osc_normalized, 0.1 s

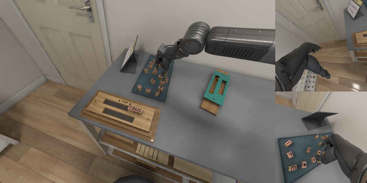R 595 -229 77, 0 0 -100, 98 22 0, 17, tips 15 25 124, 15 70 126, 7 43 74, -10 40 66, -22 39 59. L 385 333 277, 0 0 -100, -100 0 0, 96, tips 15 12 123, 21 -106 124, 4 -106 125, -13 -107 122, -28 -104 102. Base. Head -12 35. Camera 198 -18 406, 64 -17 -75, -20 -98 5

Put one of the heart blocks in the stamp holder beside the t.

[0.021, -0.023, -0.049, 0.002, 0.010, 0.036, 0.65, 0.000, 0.000, 0.000, 0.000, 0.000, 0.000, 0.000, 0.000, 0.000, 0.000, 0.000, 0.000, 0.000, 0.000, 0.000, 0.000, 0.000, 0.000, 0.000, 0.000, 0.000, -1.00, 0.000, 0.000, 0.000, 0.000, 0.000, 0.000, 0.000, 0.000, 0.000, 0.000, 0.000, 0.000, 0.000, 0.000, 0.000, 0.000, 0.000, 0.000, 0.000, 0.000]
